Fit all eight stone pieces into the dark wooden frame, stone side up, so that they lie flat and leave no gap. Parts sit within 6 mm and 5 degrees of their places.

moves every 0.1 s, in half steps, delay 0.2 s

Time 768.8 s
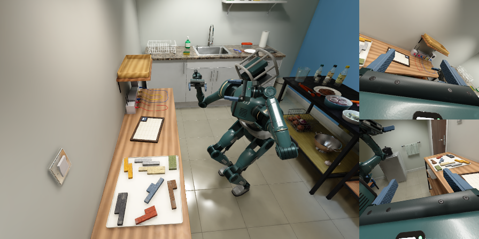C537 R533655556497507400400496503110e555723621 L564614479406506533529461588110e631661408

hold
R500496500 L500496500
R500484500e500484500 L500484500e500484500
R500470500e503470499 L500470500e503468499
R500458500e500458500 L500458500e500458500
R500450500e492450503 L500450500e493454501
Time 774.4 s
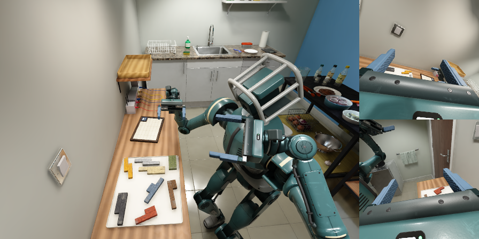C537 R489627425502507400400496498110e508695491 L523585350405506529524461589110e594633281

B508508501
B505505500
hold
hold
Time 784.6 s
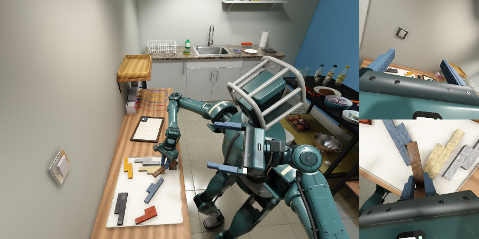C537 R477703414477594476429500570022e492647501 L521585342404506529524461589110e592633274

R487500545501538498500
R487498545503538499500
R488500543502538501500
R488500543500538500500
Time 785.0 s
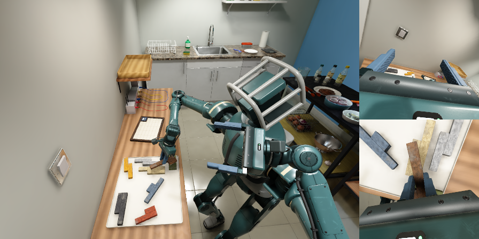C537 R474703424472595484451500587022e497645507 L521585342404506529524461589110e592633274

R488498543500538500500
R487498545500538500500
R487500545500536500500
R489500545502536501500
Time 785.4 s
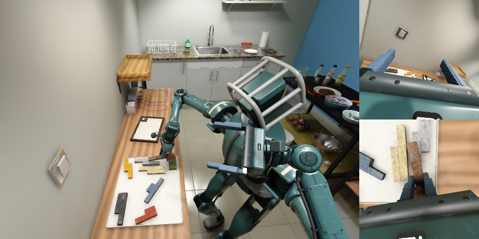C537 R472703433468595493479500598022e501645511 L521585342404506529524461589110e592633274

R489500545502538501500
R488500543500538500500
R488500543500538500500
R490498544500538500500
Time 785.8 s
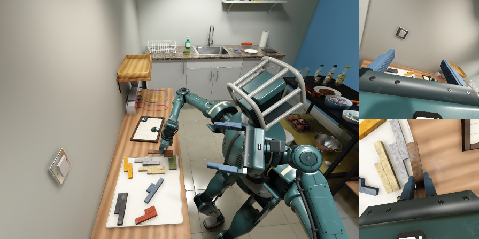C537 R469703443467594502507500600022e505644514 L521585342404506529524461589110e592633274

R490498544500538500500
R490498544500538500500
R490500544500536500500
R490500544500536500500
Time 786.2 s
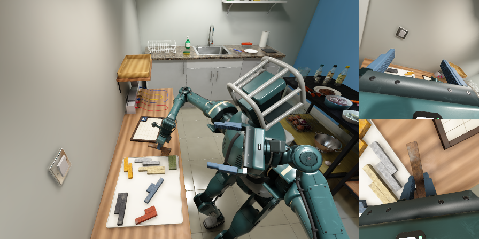C537 R467703453469595511535500594022e508644517 L521585342404506529524461589110e592633274

R490500544501538498500
R492498544501538498500
R492498544500538500500
R493500543502538501500
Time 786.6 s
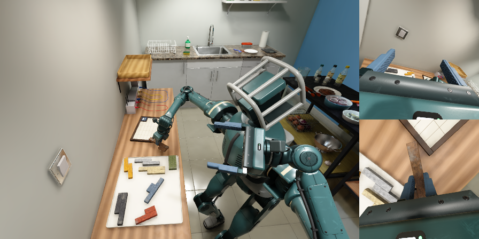C537 R464703462475595519560500580022e511643519 L521585342404506529524461589110e592633274

R491500542502538501500
R491498542500538500500
R491498542500536500500
R491500542499536502500
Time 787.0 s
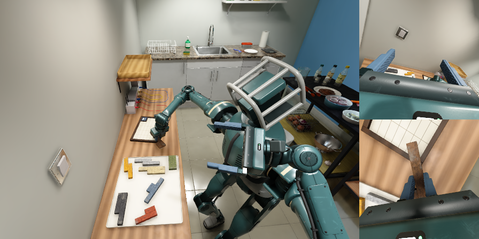C537 R462703472481595526581500559022e513643520 L521585342404506529524461589110e592633274

R491500542499538502500
R493498543500538500500
R493498543500538500500
R492500540500538500500
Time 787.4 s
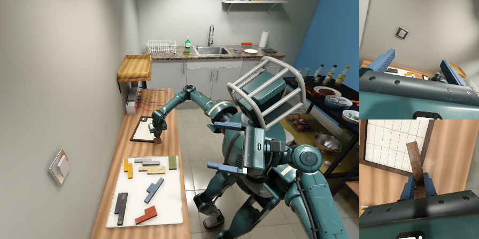C537 R461703480488595529593501537022e515642521 L521585342404506529524461589110e592633274

R491500542500536500500
R492500544502534501500
R490504550502532501500
R488510549500524500500
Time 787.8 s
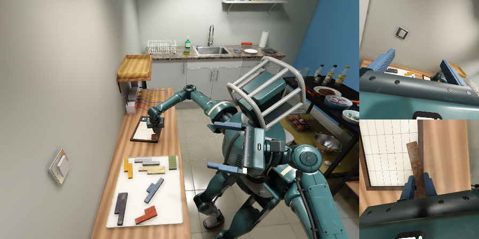C537 R458703491498595532600500506022e516642522 L521585342404506529524461589110e592633274

R491516535500514500500
R496516520
R499510508
hold
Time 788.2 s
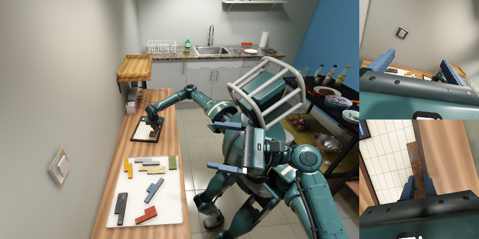C537 R456706499503595532600500490022e517642522 L521585342404506529524461589110e592633274

hold
hold
R496506498
R494514498499500502500
R496518498
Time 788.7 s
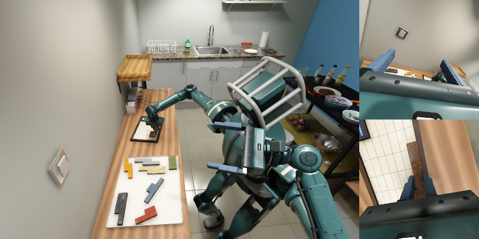C537 R456707500503595532600500491022e517642522 L521585342404506529524461589110e592633274

R499518497
R501516498
R500516500
R500514500
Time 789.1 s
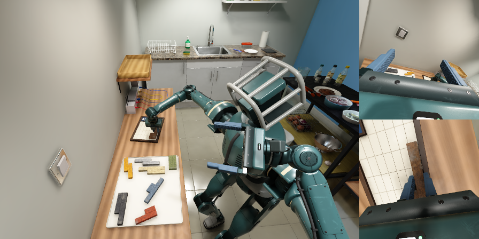C537 R456711500502595532600501490022e516643522 L521585342404506529524461589110e592633274

R500512500
hold
R500502500
hold
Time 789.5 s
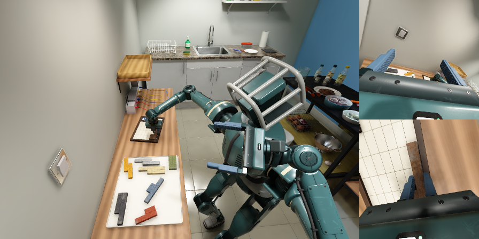C537 R455714500502595532600501490022e515643522 L521585342404506529524461589110e592633274

hold
R500502500500500500510
R500502500500500500508
hold
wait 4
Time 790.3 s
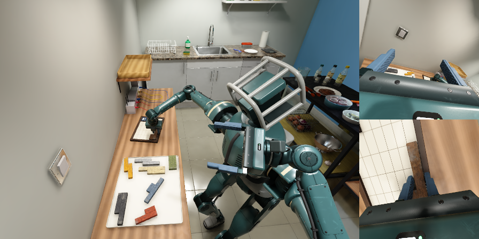C537 R456714500502595532600501491030e515643521 L521585342404506529524461589110e592633274

hold
R500484500
R502468496498500499535
R509462478494498499500
R521464455487498501500
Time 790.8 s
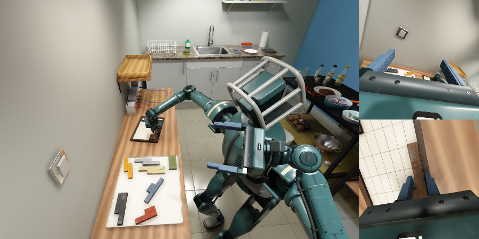C537 R455712500502595532600501491030e516643522 L521585342404506529524461589110e592633274

R535474428478496501500
R547486405471492503500
R552496394467492501500
R555500393465492500500
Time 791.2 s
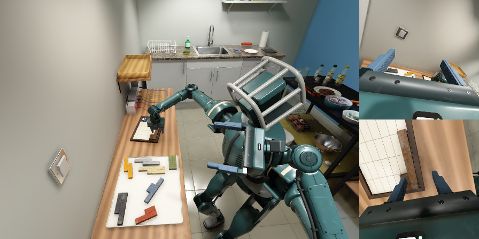C537 R461705488500598520600501494065e518641523 L521585342404506529524461589110e592633274

R555502391465492500500
R555502391465492500500
R555500391466492498500
R553498392466492498500
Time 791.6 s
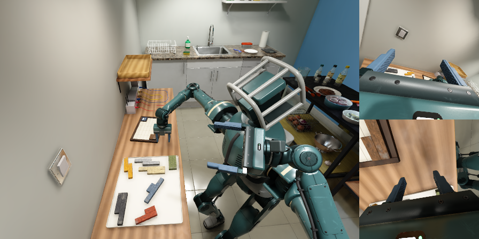C537 R473705464499600495600501500065e521640524 L521585342404506529524461589110e592633274

R548500403470492498500
R540500421477494499500
R527504446486498498500
R515508470494500499500
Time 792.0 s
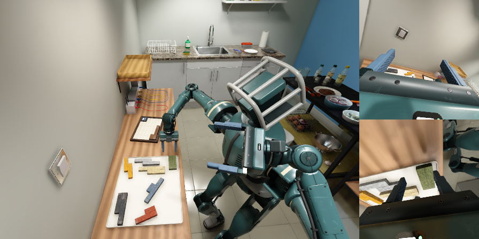C537 R485705442501596473600501506065e519641524 L521585342404506529524461589110e592633274

R507506488
hold
hold
hold
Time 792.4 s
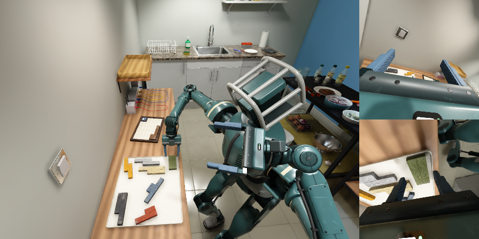C537 R488706437501595468600501506065e517642522 L521585342404506529524461589110e592633274

hold
hold
R497502501
hold
R500500500
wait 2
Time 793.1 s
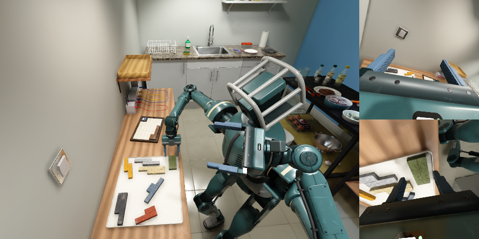C537 R488706437501595468600501506065e517642522 L521585342404506529524461589110e592633274

R502510501500498500500
R504522500
R502534501500498500500
R500538500500498500500
R500530500
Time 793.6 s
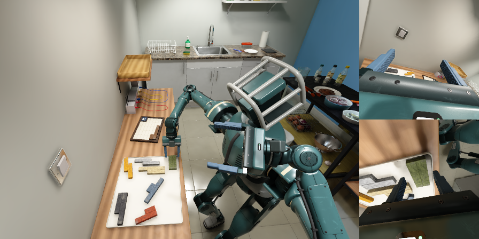C537 R488709437502595468600501507065e516643522 L521585342404506529524461589110e592633274

R502518501
R500508500
hold
hold
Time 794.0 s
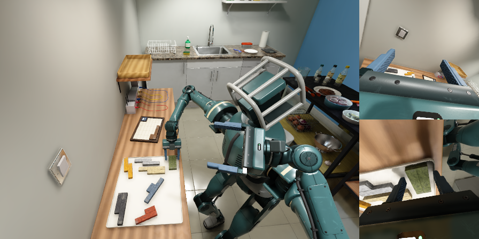C537 R488714437502595468600500508065e515644521 L521585342404506529524461589110e592633274

R500500500500500500473
hold
hold
hold
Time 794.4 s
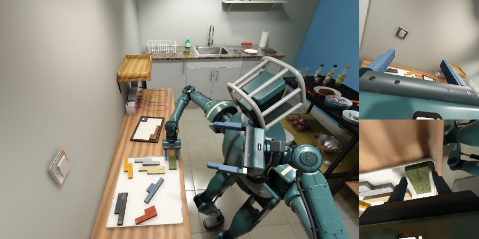C537 R488715437502595468600501508055e515644521 L521585342404506529524461589110e592633274

hold
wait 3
R500486500
R499472502
R497458507500494500500
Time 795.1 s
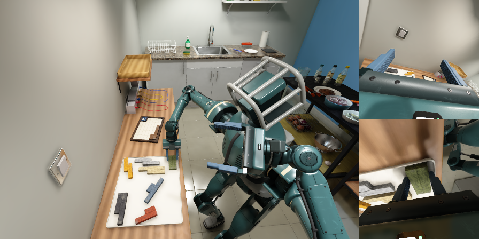C537 R488715437502595468600501508047e515644521 L521585342404506529524461589110e592633274

R495454517500488500500
R492464529498478499500
R490478535498470499500
R489488537500466500500
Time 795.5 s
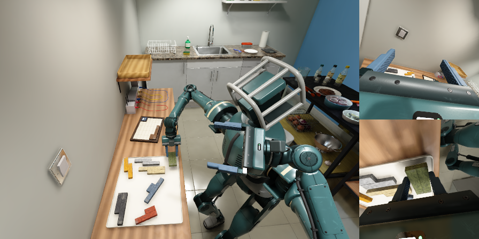C537 R487707439503595469599501512047e518642523 L521585342404506529524461589110e592633274

R489492537500464500500
R489494537500464500500
R489496537500462500500
R489498537500462500500
